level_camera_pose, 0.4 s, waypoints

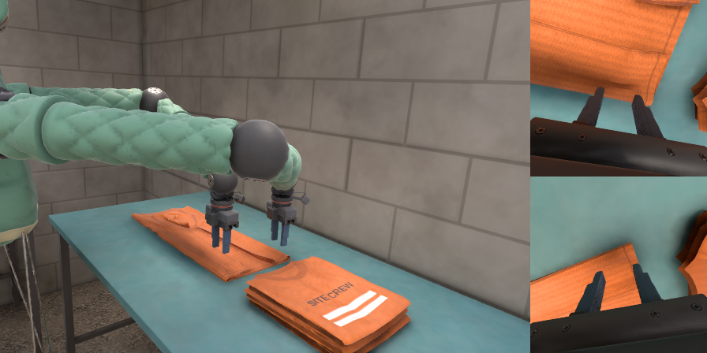R 73 474 1169, 0 100 0, 55 0 -84, 43. L -108 466 1070, 0 100 0, 66 0 -75, 43. Base. Camera 1343, 1 22 98, 100 -6 0
R518618542500600500555500416043 L473616518500600500566500425043 B500500500

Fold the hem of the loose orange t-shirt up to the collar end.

R518627541500600500566500425043 L478627506500600500566500425043
